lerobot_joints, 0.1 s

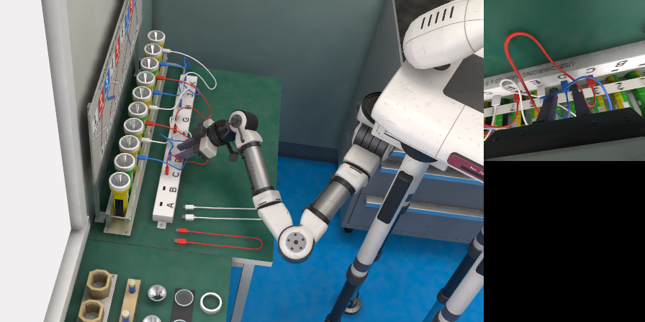R joints -90 63 84 131 149 88 -58, 711 221 849, 64 34 -68, -47 88 0, 28. Torso joints 561. Base. Camera 24 1297 2285, 28 -60 -75, -84 -53 12
{"j1.pos": -89.7, "j2.pos": 63.0, "j3.pos": 84.5, "j4.pos": 131.5, "j5.pos": 149.2, "j6.pos": 88.0, "j7.pos": -57.8, "grip.pos": 25, "t1.pos": 560.6, "forward.pos": 0.0, "left.pos": 0.0, "turn_left.pos": 0.0}

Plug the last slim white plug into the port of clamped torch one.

{"j1.pos": -91.2, "j2.pos": 67.2, "j3.pos": 82.4, "j4.pos": 136.2, "j5.pos": 144.2, "j6.pos": 91.4, "j7.pos": -53.6, "grip.pos": 25, "t1.pos": 560.7, "forward.pos": -0.1, "left.pos": 0.0, "turn_left.pos": 0.0}
